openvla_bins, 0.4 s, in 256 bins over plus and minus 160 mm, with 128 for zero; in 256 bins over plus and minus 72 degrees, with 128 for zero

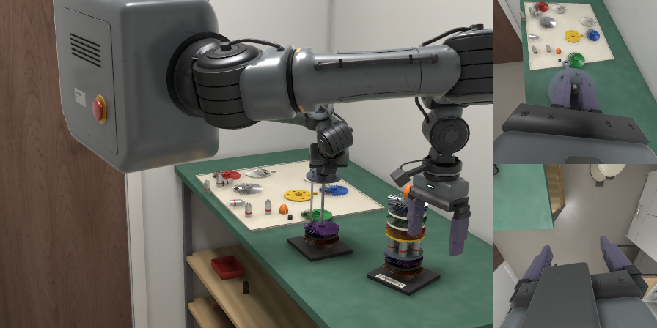R 350 137 1377, 0 94 33, 53 28 -80, 94. L 205 12 1954, -2 35 94, 100 -1 3, 19. Base. Camera 893, 0 -94 -33

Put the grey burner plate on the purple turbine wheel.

128 128 128 128 128 128 255 128 135 131 128 128 128 1 128 128 128
